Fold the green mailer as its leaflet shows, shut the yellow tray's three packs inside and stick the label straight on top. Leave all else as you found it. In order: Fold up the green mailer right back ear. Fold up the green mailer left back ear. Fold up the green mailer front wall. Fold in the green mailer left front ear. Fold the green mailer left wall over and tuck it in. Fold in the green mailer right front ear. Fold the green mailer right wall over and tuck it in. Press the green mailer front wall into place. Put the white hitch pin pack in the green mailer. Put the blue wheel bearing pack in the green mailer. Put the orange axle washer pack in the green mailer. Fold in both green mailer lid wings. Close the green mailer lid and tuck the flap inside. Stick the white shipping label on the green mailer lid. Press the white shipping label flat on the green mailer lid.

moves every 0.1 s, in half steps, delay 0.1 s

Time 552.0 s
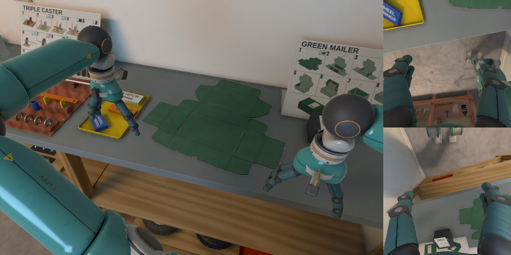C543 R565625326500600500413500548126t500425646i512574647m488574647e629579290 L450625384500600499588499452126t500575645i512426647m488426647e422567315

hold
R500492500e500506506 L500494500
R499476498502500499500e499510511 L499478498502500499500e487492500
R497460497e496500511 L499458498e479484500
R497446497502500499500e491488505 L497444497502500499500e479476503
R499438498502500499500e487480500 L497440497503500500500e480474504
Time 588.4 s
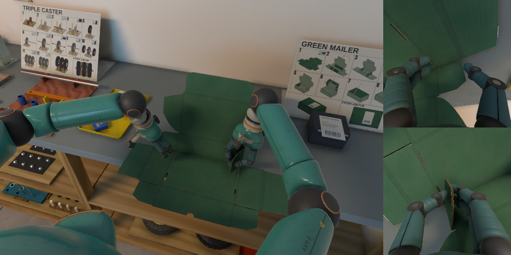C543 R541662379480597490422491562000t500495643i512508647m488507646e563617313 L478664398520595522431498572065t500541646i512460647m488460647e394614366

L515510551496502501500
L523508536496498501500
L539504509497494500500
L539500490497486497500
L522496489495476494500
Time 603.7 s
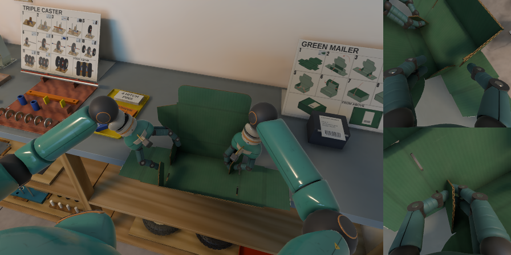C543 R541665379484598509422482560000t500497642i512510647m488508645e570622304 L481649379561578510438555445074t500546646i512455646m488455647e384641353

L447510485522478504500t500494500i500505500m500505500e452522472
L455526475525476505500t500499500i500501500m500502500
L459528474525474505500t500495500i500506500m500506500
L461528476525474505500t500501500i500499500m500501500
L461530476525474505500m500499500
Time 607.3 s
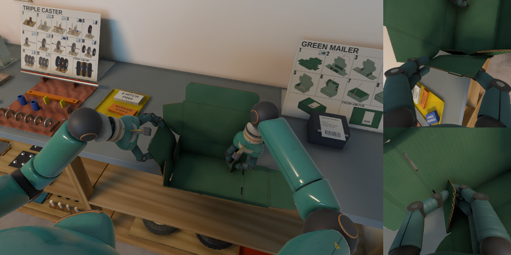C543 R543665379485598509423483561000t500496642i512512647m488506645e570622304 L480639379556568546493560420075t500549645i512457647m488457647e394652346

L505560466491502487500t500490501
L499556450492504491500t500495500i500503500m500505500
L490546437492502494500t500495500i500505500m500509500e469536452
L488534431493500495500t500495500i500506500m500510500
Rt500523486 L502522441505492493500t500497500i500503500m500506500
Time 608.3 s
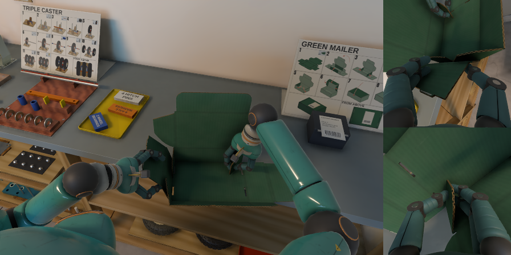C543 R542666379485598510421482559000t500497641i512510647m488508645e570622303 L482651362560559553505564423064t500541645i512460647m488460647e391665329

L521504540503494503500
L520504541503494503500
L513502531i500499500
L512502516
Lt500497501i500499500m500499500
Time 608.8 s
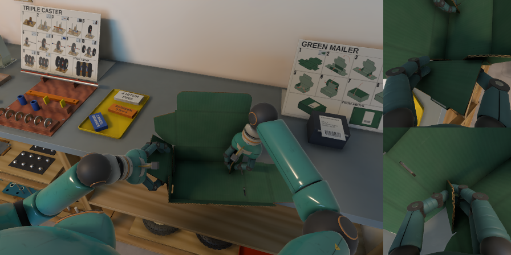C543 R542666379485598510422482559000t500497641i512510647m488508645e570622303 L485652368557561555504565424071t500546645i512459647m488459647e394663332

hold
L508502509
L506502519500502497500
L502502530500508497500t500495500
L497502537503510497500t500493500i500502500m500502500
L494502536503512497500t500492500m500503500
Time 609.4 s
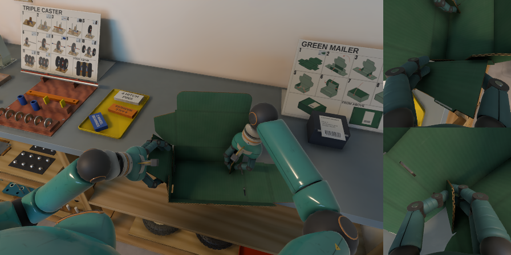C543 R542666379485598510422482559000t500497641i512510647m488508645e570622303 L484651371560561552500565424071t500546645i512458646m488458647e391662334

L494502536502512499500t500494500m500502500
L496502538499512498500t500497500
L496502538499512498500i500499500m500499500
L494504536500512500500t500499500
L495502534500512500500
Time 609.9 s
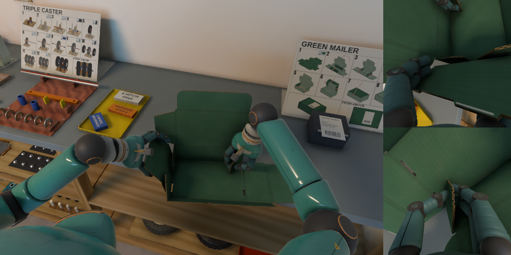C543 R542666379485598509422482560000t500497641i512510647m488508645e570622304 L483651379566560545491565425066t500543645i512460647m488460647e384658338

L495502531500512500500t500501500i500499500m500498500
L497502521i500499500
L501502510
Li500499500
hold
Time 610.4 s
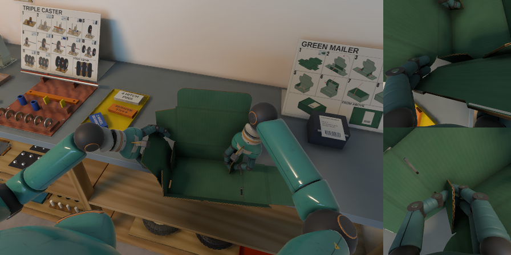C543 R542666379484598509422482560000t500497641i512510647m488508645e570622304 L482651384569560540486565426068t500544645i512459646m488460647e382656340

L501500502501500502500
L497490500508494512500
L492476499514488525500
L489468499518484530500
L489470502518486530500e531458542
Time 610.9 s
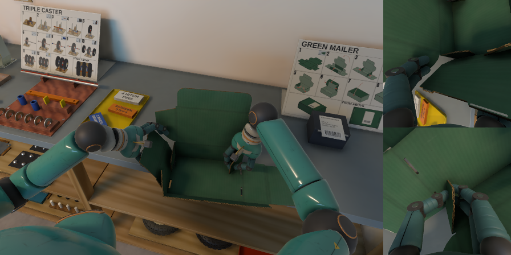C543 R542666379484598509422482560000t500497641i512510647m488508645e570622304 L480647384556565551481570431069t500544645i512458646m488458647e386651345

L491474502518494530500i500499500m500499500
L494474505521502530500
L498478510521512527500
L503478513518516524500
L509480513505506509500
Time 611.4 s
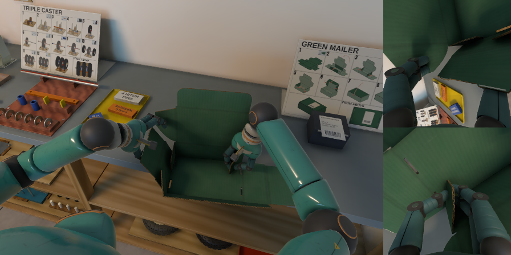C543 R541666379484598509422482560000t500497641i512510647m488508645e570622304 L478640385542567562460575446069t500544645i512458646m488458647e390641354

L518482511494494490500
L520486504487484479500
L517488498482480476500m500498500
L516492494479480473500
L516496491479482473500
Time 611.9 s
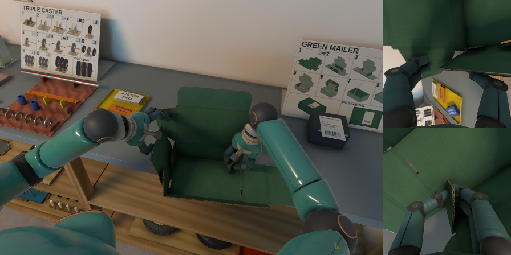C543 R541666379484598509422482560000t500497641i512511647m488508645e570622304 L482636385545567559481572433069t500544645i512458646m488458646e397643353

L515498490478482474500m500498500
L512500487478482474500m500499500
L505506475479482476500
L496508464480482477500t500501500m500501500
L492510457480482477500
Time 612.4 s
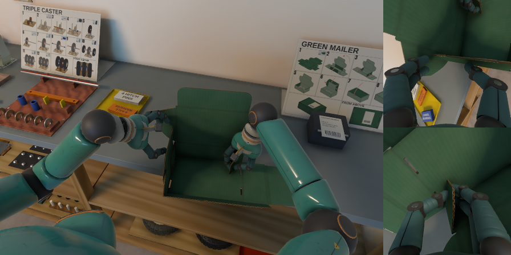C543 R541666379484598509422482560000t500497641i512511647m488508645e570622304 L483636379551567554509559420068t500543645i512458646m488457646e402651346

L489510457483484480500e502532469
L494506471490490488500t500502500e498518483
L498504491497496497500
Lt500503500
L503504503500500500500
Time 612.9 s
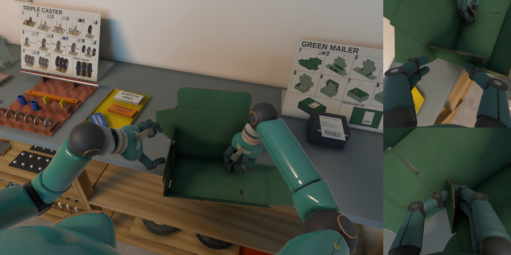C543 R541666379484598509422482560000t500497641i512511647m488508645e570622304 L481637373553566554521551417069t500543645i512458646m488457646e402655342

Lt500503501
hold
L501506502499498498500
L496522498492494494500
L492542494485492486500t500502500
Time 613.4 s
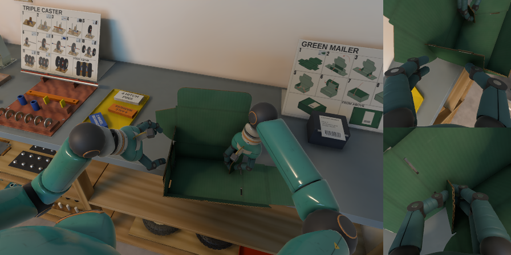C543 R541666379484598509422482560000t500497641i512511647m488508645e570622304 L481639372554566553524548416070t500544646i512458646m488457646e401657340

L492550491488496489500
L496550490495502497500
L505536493507510508500
L510522494515518514500
L513512497519522518500t500504500
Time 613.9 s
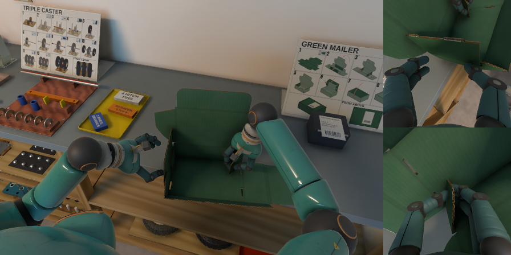C543 R541666379484598509422482560000t500497641i512510647m488508645e570622304 L480648369557566549519548414067t500542646i512458646m488457646e395662334

L514506498519522518500t500505500
L510498499513514512500
L504500502504506505500
hold
hold
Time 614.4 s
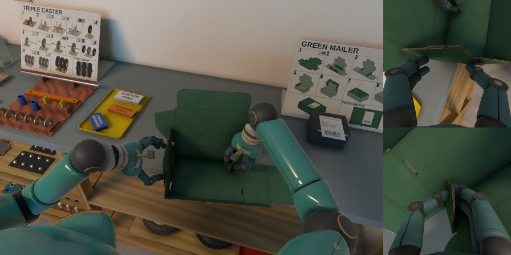C543 R541666379484598509422482560000t500497641i512510647m488508645e570622304 L482648368556567549505557418071t500546646i512458646m488457646e393659337

L502504493497500500500t500505499i500494500m500495500
L501506483t500515499i500486500m500487500
L501508480494502500500t500525498i500479500m500479500
L501508480494502500500t500524498i500483500m500482500
L500508482494502500500t500514499i500489500
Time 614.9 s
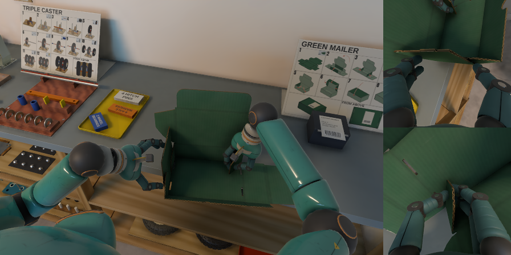C543 R541666379484598509422482560000t500497641i512510647m488508645e570622304 L481649364557568547504554416113t500569644i512438647m488438647e394661336

L500508482494502500500t500501501i500494500
L500508482494502502500t500495502i500497500
L500508482494502502500t500494501i500499499
L500508482494502500500
L500508482494504500500i500501500
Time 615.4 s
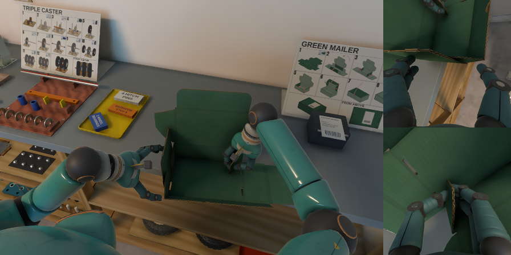C543 R541666379484598509422482560000t500497641i512510647m488508645e570622304 L481651358558570542503550413117t500567645i512432646m488435647e394662333

L500508482496504501500i500502500
L501508483494500500500
L508508488495492494500i500503501
L515508495497484487500
L516510500497480484500i500503501
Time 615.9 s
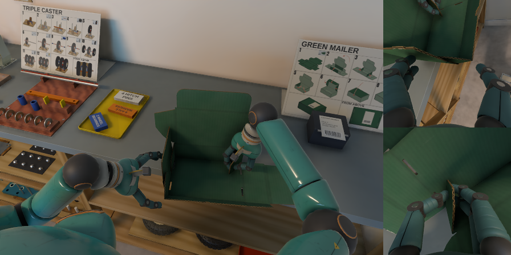C543 R541666379484598509422482560000t500497641i512510647m488508645e570622304 L482653354559569542509546412116t500567645i512433646m488434647e395665329

L514508501497482484500e502516472
L510506502496490490500e500508484
L505502503499496496500e499502496
hold
hold
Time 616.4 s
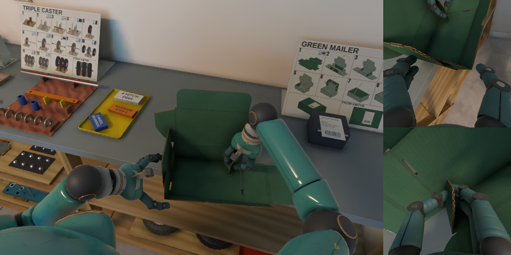C543 R541666379484598509422482560000t500497641i512510647m488508645e570622304 L484653354560565547521544412115t500567645i512435647m488434647e395668325

L504502505503500503500t500496500i500505500m500504500
L508500506507500505500t500488500i500512500m500511500
L509500508508498506500i500512500m500511500
L509500508507498505500t500493500i500513500m500511500
L509500508507500505500t500507500i500513500m500511500
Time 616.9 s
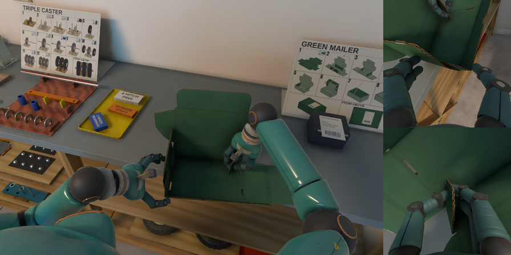C543 R541666379484598509422482560000t500497641i512510647m488508645e570622304 L485653355557564551521549415094t500556645i512444646m488446647e397667327

L509500508508500506500t500507500i500506501m500504500
L509500508508498506500t500489501i500511501m500508500
L509498508507498505500t500470500i500521500m500518499
L511498509507500505500t500460496i500529497m500527497
L509500508508500506500m500521497
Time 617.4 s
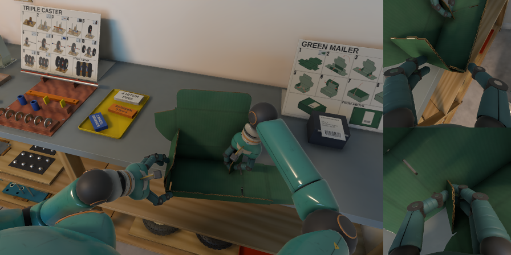C543 R541666379484598509422482560000t500497641i512510647m488508645e570622304 L487652357554563556519556419055t500537646i512462647m488467646e400665329

L509502508508498506500t500478494i500523495m500517496
L509502508508498506500t500496498i500512497m500504499
L511502509505500506500t500507501i500503499m500495501
L510500512507500505500t500498501i500511500m500504502
L512500511508500506500t500501502i500507502m500503502
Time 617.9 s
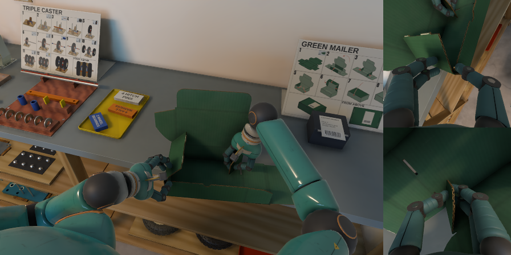C543 R541666379484598509422482560000t500497641i512510647m488508645e570622304 L488652358550561562518562424032t500526643i512475644m488478645e402664331

L512502511508498506500t500500501i500506501m500503501
Lt500501501
Lt500502501i500503500m500498501
Lt500503501i500502500
Lm500497501
L507504508t500503501i500501500
L505504509
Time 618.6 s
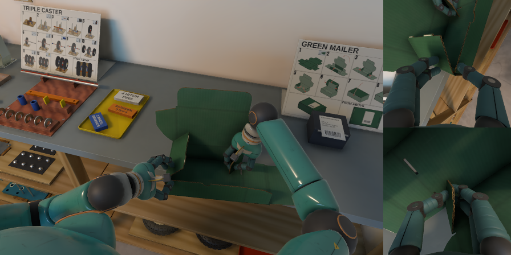C543 R542666379484598509422482560000t500497641i512510647m488508645e570622304 L489651359548560564517566426034t500529645i512477646m488479647e404663332

L505504509500502500500
L505504509m500499500
L505504512
Lt500501500
hold
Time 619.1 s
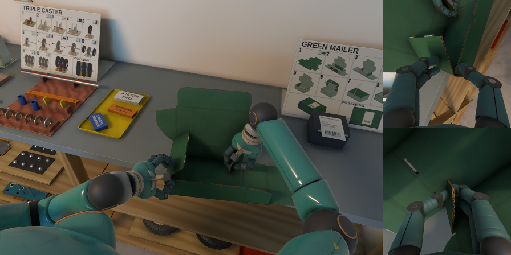C543 R542666379485598509422482560000t500497641i512511647m488508645e570622304 L489651360549560564516566426036t500531645i512477646m488478647e403663332

L505506509500502500500
L505506512
hold
L504504510
L505504512498502501500
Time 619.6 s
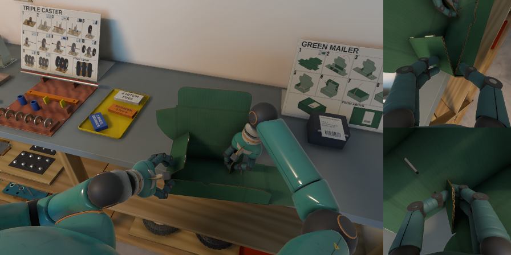C543 R542666379485598509422482560000t500497641i512511647m488508645e570622304 L489651360549560563515566426037t500531645i512476646m488477647e402663332

Li500501500
hold
hold
Lt500513500i500483500m500484500
Lt500520499
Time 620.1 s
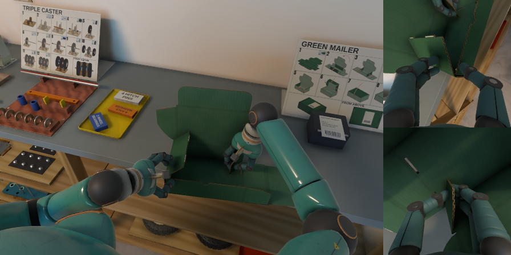C543 R542666379485598509422482560000t500497641i512511647m488508645e570622304 L489651361550560563514565426043t500534645i512473647m488474647e402663333

Lt500524498i500482500m500485500
Lt500517498i500481499
Lt500503500i500482498
Lt500489501i500490498
Lt500476502i500504500
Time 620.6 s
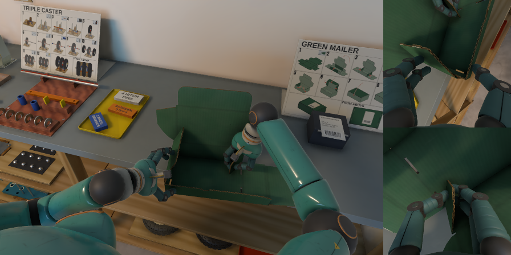C543 R542666379484598509422482560000t500497641i512511647m488508645e570622304 L490652361550560563514565426084t500554644i512445645m488460647e402663333

Lt500471499i500512501
Lt500471497i500519501
Lt500475495i500521500
Lt500488497i500521499
Lt500504500i500520498
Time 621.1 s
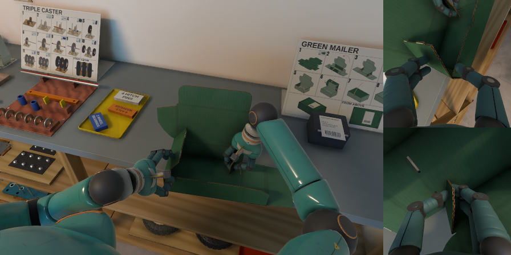C543 R542666379485598509422482560000t500497641i512511647m488508645e570622304 L490651361550560563515565426042t500520642i512463646m488460647e402663333

Lt500524502i500515498
Lt500530503i500507500
hold
hold
L503506503t500492500i500482500
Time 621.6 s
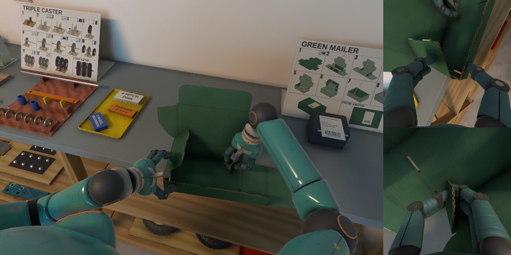C543 R542666379484598509422482560000t500497641i512511647m488508645e570622304 L490651361550560563515566426069t500550645i512469647m488460647e402662333

Li500480500
Lt500485499i500480499
Lt500483498i500485498
Lt500483497i500496499
Li500505500
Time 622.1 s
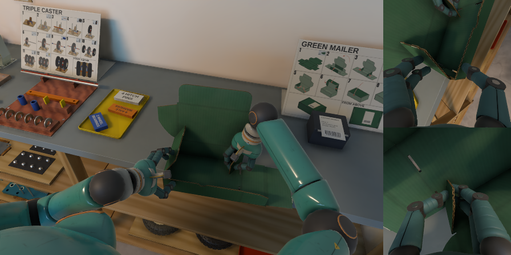C543 R542666379484598509422482560000t500497641i512511647m488508645e570622304 L490652361550560563515565426062t500532644i512445646m488460647e402663333

Lt500498499i500506500
Lt500510502
hold
Lt500514502
Lt500515501
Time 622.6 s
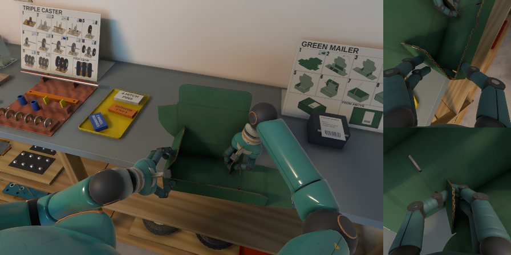C543 R542666379484598509422482560000t500497641i512511647m488508645e570622304 L490651362550560563515565426068t500539645i512449645m488460647e402662333

Lt500509500
Lt500499500
Lt500493499
Lt500490499
L501502510496502501500t500497500i500501500
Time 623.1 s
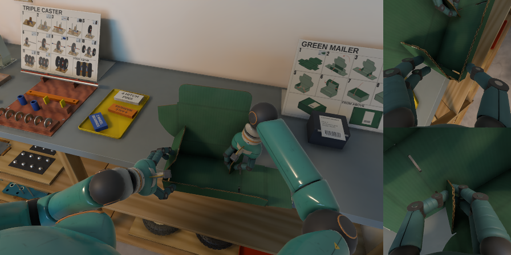C543 R542666379484598509422482560000t500497641i512511647m488508645e570622304 L490652361550560563515565426072t500544645i512449645m488460647e402663333

L497502521490506501500t500504500i500499500
L495502531487510500500t500507501i500498500m500498500
L496502532486510502500t500507500i500496500m500496500e484486522
L498502531489510502500t500506500i500496500m500495500
L496502530493510501500t500505500i500496500m500490500
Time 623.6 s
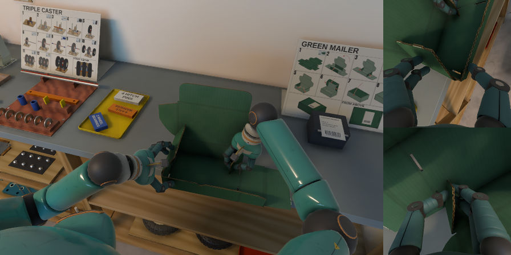C543 R542666379484598509422482560000t500497641i512511647m488508645e570622304 L489652367554567552508557418084t500552645i512445645m488456647e399660337

L497502527496510501500t500504500i500497501
L497502527500510503500i500499501
L500502521i500500501
Lt500499500i500501501
Li500501501
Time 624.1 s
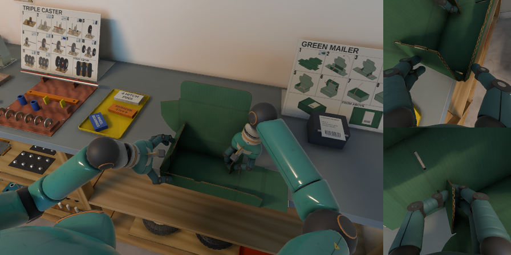C543 R541666379484598509422482560000t500497641i512511647m488508645e570622304 L488652372556568548502556417094t500556645i512443646m488448647e396658339

Lt500496501i500502501
Lt500491501i500506501m500504500
L501504510499502498500
L500504518497502497500
L510504515498496501500
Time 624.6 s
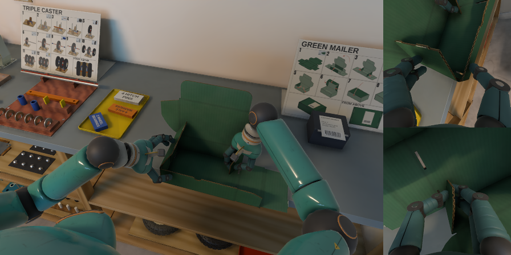C543 R541666379484598509422482560000t500497641i512511647m488508645e570622304 L487652374557567547502556417085t500551646i512445647m488452647e395658339

L528506502499486508500i500505500m500501500
L542508490498482513500m500502500
L546510486495482510500t500496500
L546512489491482508500t500496500i500504500m500503500
L546516492484484506500t500497500m500502500
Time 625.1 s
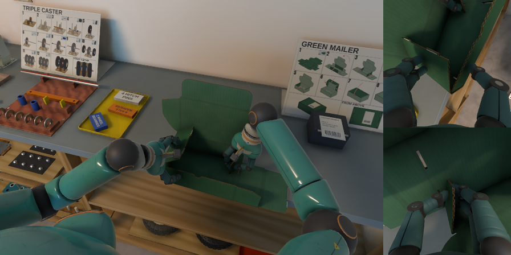C543 R541666379485598509422482560000t500497641i512511647m488508645e570622304 L495654372544573552511553416081t500548646i512448647m488452647e410656339

L546522495478482506500t500499500i500503500m500502500
L541528496474478504500t500501500i500500501m500503500
L534528500473480505500i500498500m500504500
L524528503471484509500m500505501
L514522504475490508500
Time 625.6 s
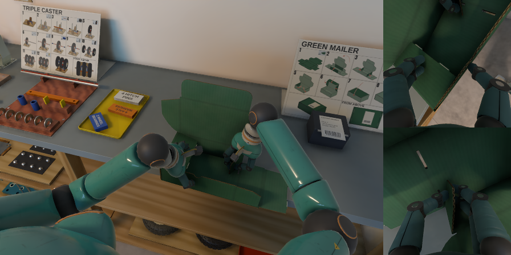C543 R542666379484598509422482560000t500497641i512511647m488508645e570622304 L504659370531586541522535409085t500550645i512449647m488447646e426652337

L507514505487494503500t500499500
Li500499500
hold
Lt500500501m500504500
L499508508492504507500
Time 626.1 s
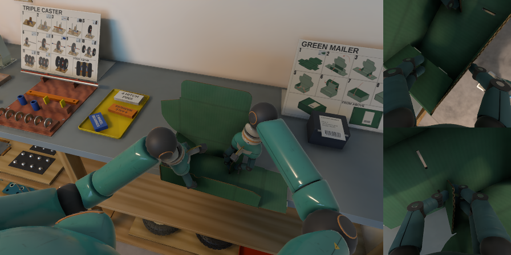C543 R542666379484598509422482560000t500497641i512511647m488508645e570622304 L504660370529588537524531408086t500551645i512448647m488448646e427651337

L496512514485510516500
L490514516480514523500t500499500
L487514516480516525500
L486514512481520524500e508462530
L487512506484522524500e503460534
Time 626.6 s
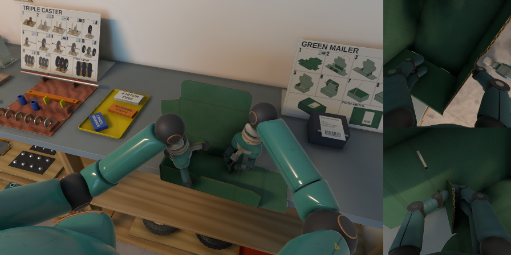C543 R542665379484598509422482560000t500497641i512511647m488508645e570622304 L502662372515597520505519402084t500551646i512448647m488452646e431643343

L487512503484522524500t500502500m500495501e502458536
L486512502484520524500m500494501e502452536
L484512503483520523500e502450533
L485510505483522523500m500496500e505450527
L483512504487518519500e503464521
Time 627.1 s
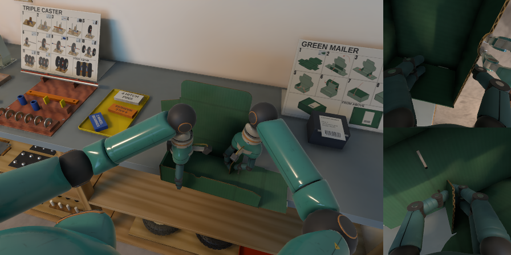C543 R541666379484598509422482560000t500497641i512511647m488508645e570622304 L497665372495600505482504402088t500553646i512448647m488447647e432631351

L481514506493512514500e493480514
L482514507499506508500e488494510
L482512507503504503500e482500510
L483514504506504500500e477502510
L482514507506502500500m500501500e477500510
